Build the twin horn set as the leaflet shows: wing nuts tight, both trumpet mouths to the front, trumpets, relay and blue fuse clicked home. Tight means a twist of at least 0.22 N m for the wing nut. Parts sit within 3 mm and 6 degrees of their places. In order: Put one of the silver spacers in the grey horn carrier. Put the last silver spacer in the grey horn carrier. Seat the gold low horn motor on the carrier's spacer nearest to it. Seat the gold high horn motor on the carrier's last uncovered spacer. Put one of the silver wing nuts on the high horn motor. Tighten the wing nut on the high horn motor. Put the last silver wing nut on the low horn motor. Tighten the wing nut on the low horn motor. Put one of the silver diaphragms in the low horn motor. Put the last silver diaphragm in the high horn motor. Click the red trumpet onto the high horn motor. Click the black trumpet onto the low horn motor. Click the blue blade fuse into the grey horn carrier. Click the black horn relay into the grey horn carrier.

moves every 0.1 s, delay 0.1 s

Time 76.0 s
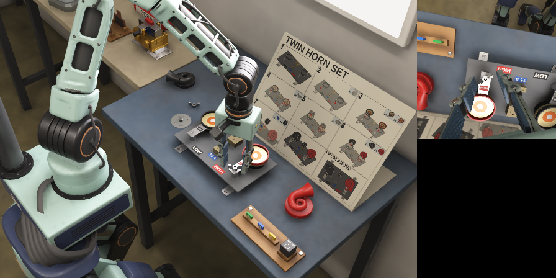C546 R515742469499600500402499520045e448617482

R500499500501441500500
R499499500500441500500
R500500500500441499500
R500501500501440500500
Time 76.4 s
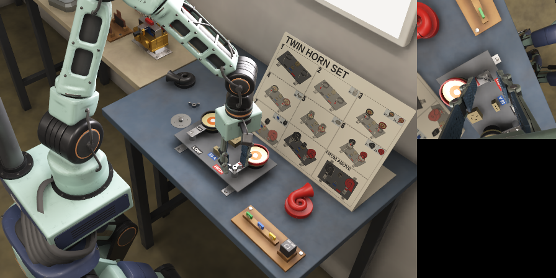C546 R515742469499600500423499437045e449615474

R500500500501440500500
R501500500500440500500
R500499500500440500500
R500500500500440500500
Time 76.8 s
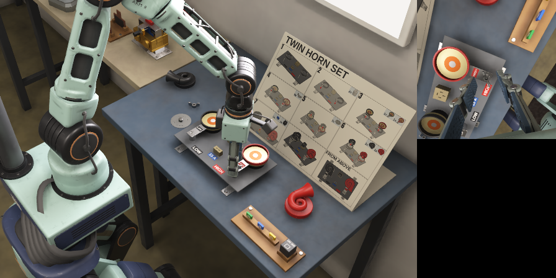C546 R515742469499600500502500400045e450614468

R500500500501440500500
R500500500501440500500
R500500500500441500500
R500500500500439500500
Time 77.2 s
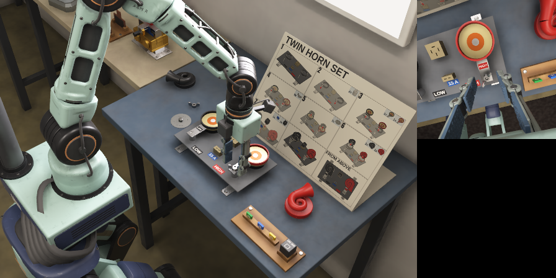C546 R515742469499600500579501438045e451613464

R500500500500440500500e500500496
R500500499500440500500
R499500500500440500500
R500500500501440500500
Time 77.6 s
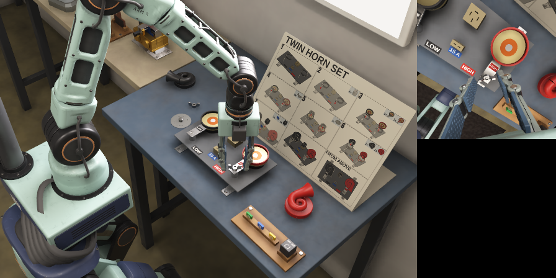C546 R515742469499600500597501524045e451613462

R500500500501441500460
R500500500500440500460
R500500500500444500460
R500500500500466500465
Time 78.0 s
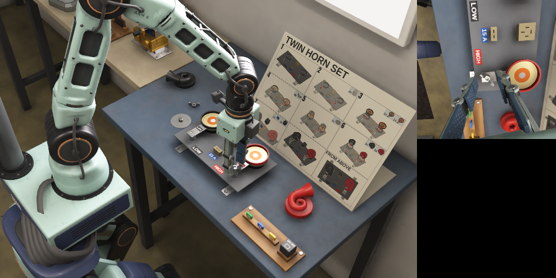C546 R515742469499600500543501590029e451613459

R500500500500487500500
hold
hold
hold
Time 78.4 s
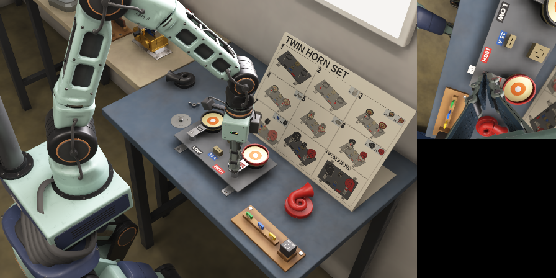C546 R515742469499600500523501597003e452613458

hold
R500500500500525500500
R500500500500550500500
R500500500500560500500
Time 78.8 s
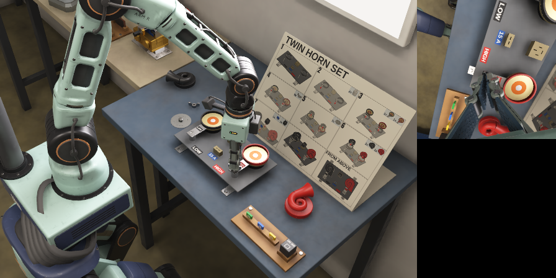C546 R515742469499600500546501589003e451613459

R500500499500559500500
R500500499500559500500
R499500499499559500500
R499500499499560500500
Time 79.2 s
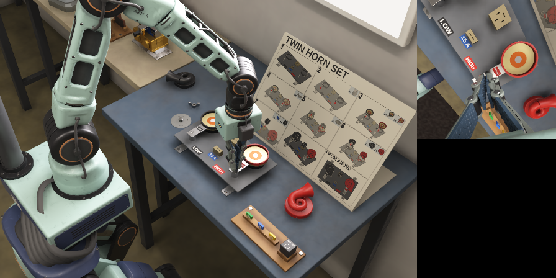C546 R515742469499600500598501520003e451613462

R499500499500559501500e499501511
R499500499500560501500
R499500499499559501500
R499500499499560501500
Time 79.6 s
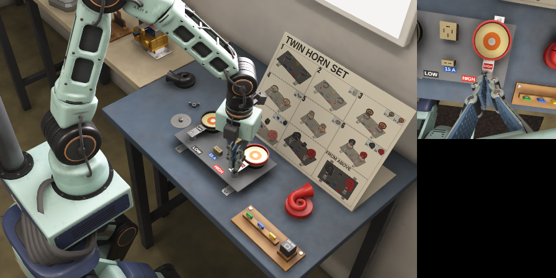C546 R515743469499600500577501437003e450614466

R498500500499560501500
R498500500499560501500
R498500500500560501500
R498500500500560501500
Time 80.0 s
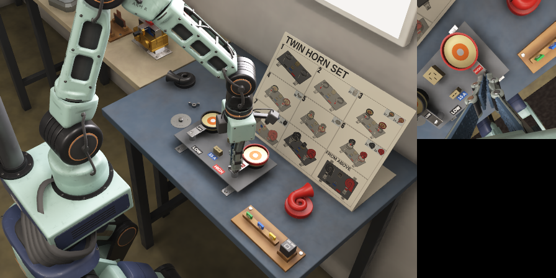C546 R515743469500600500499500400003e449614470

R498500500500559501500e499503516
R498500500500560501500
R498500501500559501500
R498500501500559501500
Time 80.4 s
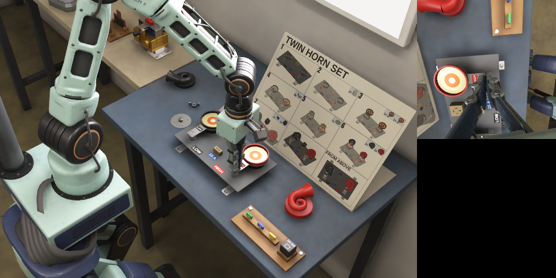C546 R515743469500600500422500438003e449615476

R498500501500560501500
R499500501500560501500
R499500501500560501500
R499500501500560501500e498512527
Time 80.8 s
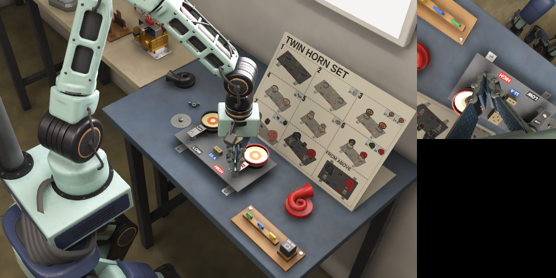C546 R515743469499600500402499521003e448618485

R499500501500559500500
R499500501500554500500
R499500501500548500500
R499500501499542500500
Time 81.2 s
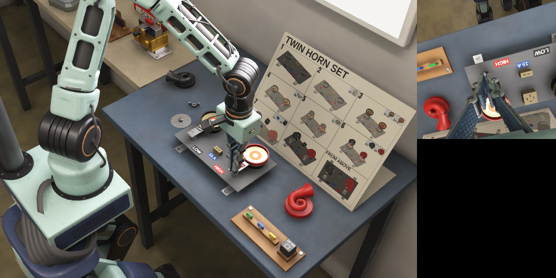C546 R515743469499600500451499587003e448624495

R500500501499535501500
R500500501500530501500
R500500501500526501500
R500500501500521500500
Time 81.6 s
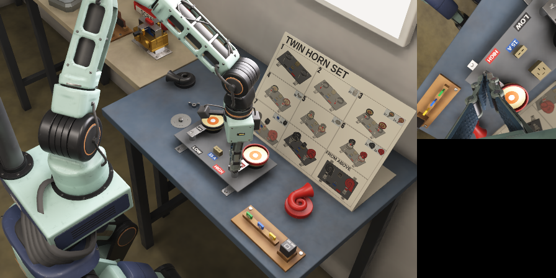C546 R515743469499600500499500600003e447628502

R500500501500517500500
R500500501500510500500
hold
hold
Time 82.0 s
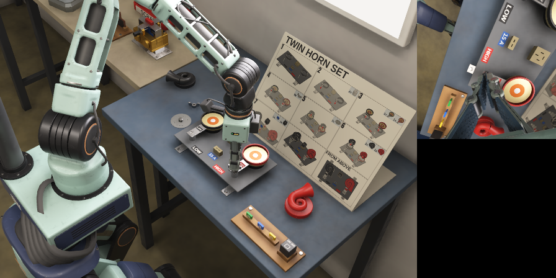C546 R515743469499600500518500598003e447630504

R500500501500501500522
hold
hold
R500500499
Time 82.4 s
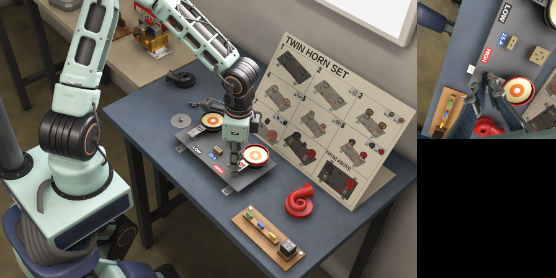C546 R515743469499600500519500598018e447630504

hold
hold
hold
hold
R498489504500499501510
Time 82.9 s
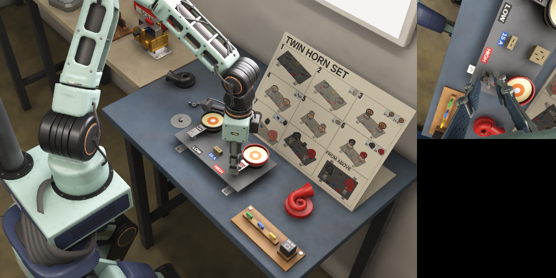C546 R515743469499600500519500598028e447630504

R495480511500495501500
R491483523500483500500
R488491532500470500500
R487497534500463500500
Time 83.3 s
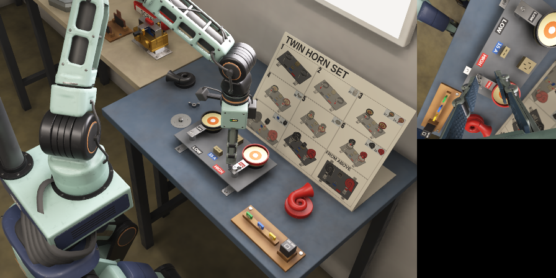C546 R512736478499600499494500600038e438626502

R488499532500461500500
R488500531500460500500
R488500531500460500500
R489500531501460500500
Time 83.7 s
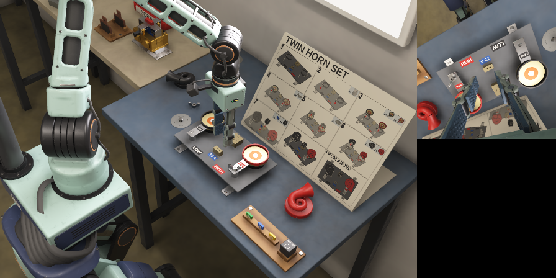C546 R506736492499600499439501579038e431621497

R489500531501461500500
R489500530500461500500
R488500531500460500500
R489500531501461501500
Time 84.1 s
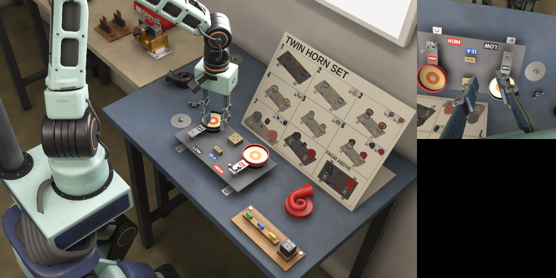C546 R501736505500600498405501531038e429618492

R488500531501461501500
R488500530500461500500
R488500531500461500500
R489500530501461501500
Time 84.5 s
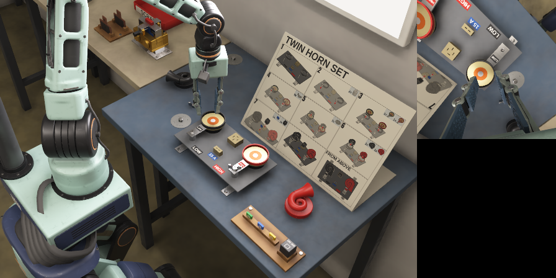C546 R496736518500600498404500473038e429617491

R489500531501460501500
R489500530501461500500
R488501530500461500500e500503507
R489504530500461500500e501505510
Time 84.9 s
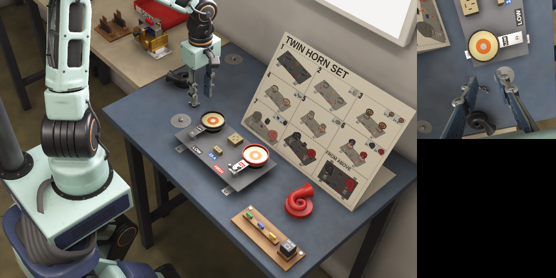C546 R491736531500600499436499423038e430618492

R489509529500461501500e504506511
R491518526501463501500e507509514
R492525522501468501500
R494527514501480500500
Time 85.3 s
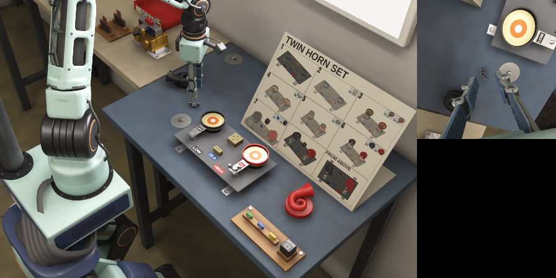C546 R487743543499600498485498401038e432622499

R498523506501492500500
R500513501
hold
hold
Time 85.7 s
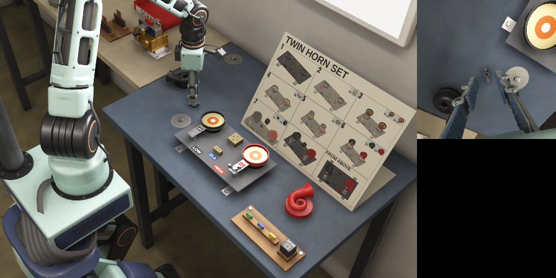C546 R487750544499600499492499400038e434624502

hold
R500509500500502500500
R500517499500504500500
R500519499500504500500
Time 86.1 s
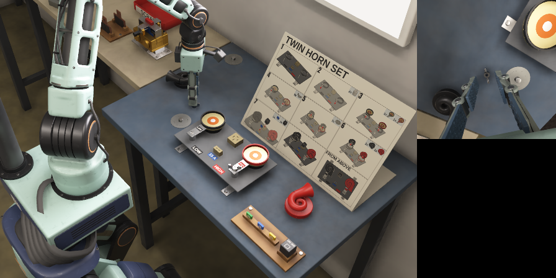C546 R487753544499600499489499401038e435626504

R501515499
R501509500
hold
hold
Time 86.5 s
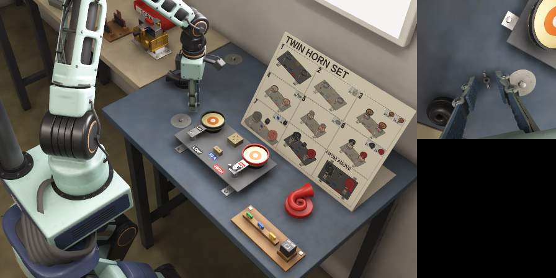C546 R487758544499600499487499401038e436628506

R499499500500500500462
hold
R500500500
hold
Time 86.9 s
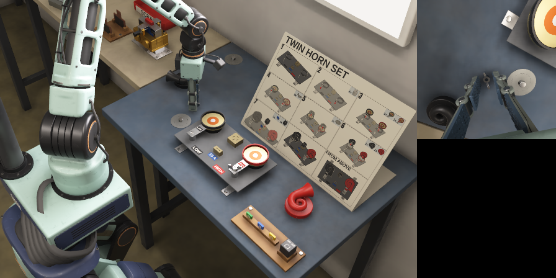C546 R487757544499600499487499401015e436628506

hold
hold
hold
hold
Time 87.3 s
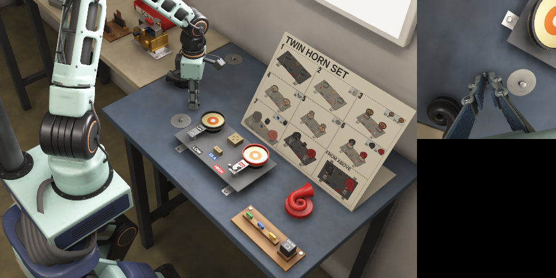C546 R487757544499600499487499401012e436628506

hold
hold
R500487499500492500500
R500475498500482500500
R500473496500471500500
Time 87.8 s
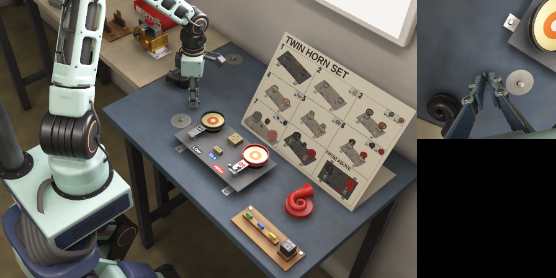C546 R487752544499600499500499400012e435625502

R500478495500462500500
R500481494500459500500
R500482492500458500500
R500483489499458500500
